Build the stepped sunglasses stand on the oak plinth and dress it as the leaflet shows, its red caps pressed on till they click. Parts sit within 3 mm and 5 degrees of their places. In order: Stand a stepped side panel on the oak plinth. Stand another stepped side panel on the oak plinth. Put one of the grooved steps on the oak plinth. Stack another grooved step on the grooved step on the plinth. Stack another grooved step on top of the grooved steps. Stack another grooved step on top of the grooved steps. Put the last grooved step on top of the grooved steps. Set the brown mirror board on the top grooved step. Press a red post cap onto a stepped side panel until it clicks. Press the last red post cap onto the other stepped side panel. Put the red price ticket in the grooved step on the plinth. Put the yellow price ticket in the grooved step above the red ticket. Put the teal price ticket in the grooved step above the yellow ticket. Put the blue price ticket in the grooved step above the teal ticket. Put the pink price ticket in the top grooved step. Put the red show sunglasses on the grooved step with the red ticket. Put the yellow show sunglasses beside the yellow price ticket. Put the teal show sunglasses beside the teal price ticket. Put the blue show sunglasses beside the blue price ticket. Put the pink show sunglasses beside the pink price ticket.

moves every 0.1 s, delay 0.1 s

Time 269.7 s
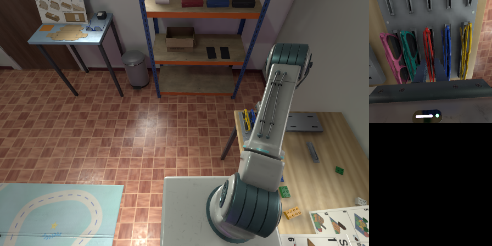C557 R607702392500600500400500502016e570575351 E500557

R494461489
R490460484500500500500
R488463481500500500497
R490470483500500500496
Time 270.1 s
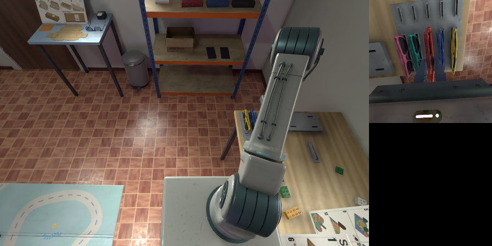C557 R604688387500600500400500502015e565559344 E500557

R492478487500500500508
R496489492
R499496497
hold
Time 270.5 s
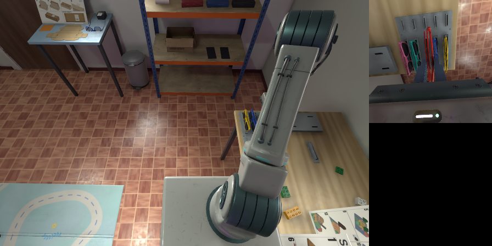C557 R601680382500600500400500502015e563553340 E500557

hold
hold
hold
B497500500
B490500500
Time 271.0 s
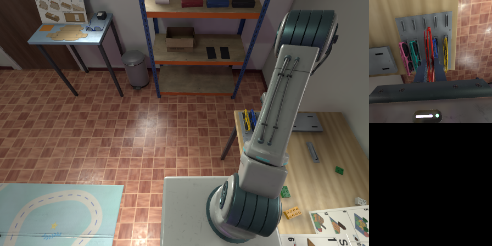C557 R601680382500600500400500502015e563553340 E500557

B479500500
B467500501
B457500501
B449500502
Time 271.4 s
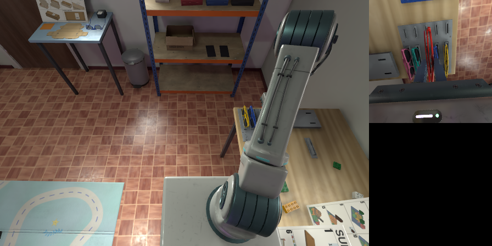C557 R601680382500600500400500502015e563553337 E500557

B442500501
B437500501
B434500501
B433500501
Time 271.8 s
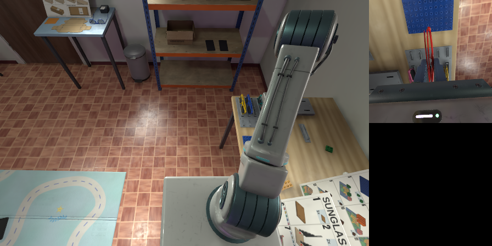C557 R601680382500600500400500502015e563553337 E500557

B434500501
B437500501
B442500500
B449500500
